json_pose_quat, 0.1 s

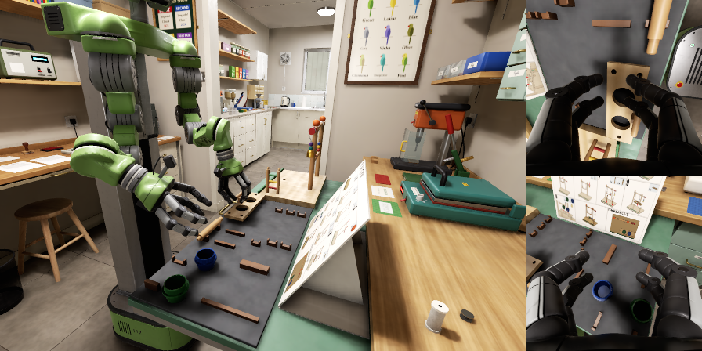R 472 -399 183, 77 29 -57, 35 -94 0, 66, tips 18 -41 146, 18 41 147, -18 41 147, -18 -41 147. L 448 -106 98, 28 -1 -96, -96 6 -28, 30, tips 18 23 147, 18 -23 146, -18 -23 146, -18 23 146. Base. Camera 748 -842 462, -25 91 -33, 96 28 3
{"right": {"position": [0.472, -0.399, 0.183], "rotation": [0.083, -0.873, -0.155, -0.455], "gripper": 0.066, "thumb": [0.018, -0.041, 0.146], "index": [0.018, 0.041, 0.147], "middle": [-0.018, 0.041, 0.147], "ring": [-0.018, -0.041, 0.147]}, "left": {"position": [0.448, -0.106, 0.098], "rotation": [0.096, -0.680, 0.720, -0.101], "gripper": 0.030, "thumb": [0.018, 0.023, 0.147], "index": [0.018, -0.023, 0.146], "middle": [-0.018, -0.023, 0.146], "ring": [-0.018, 0.023, 0.146]}, "base": [0.000, 0.000, 0.000]}

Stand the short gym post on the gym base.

{"right": {"rotation": [0.082, -0.873, -0.155, -0.455]}, "left": {"position": [0.448, -0.105, 0.098], "rotation": [0.096, -0.680, 0.720, -0.102], "index": [0.018, -0.022, 0.146], "middle": [-0.018, -0.023, 0.147], "ring": [-0.018, 0.022, 0.146]}, "base": [-0.030, -0.044, -0.013]}
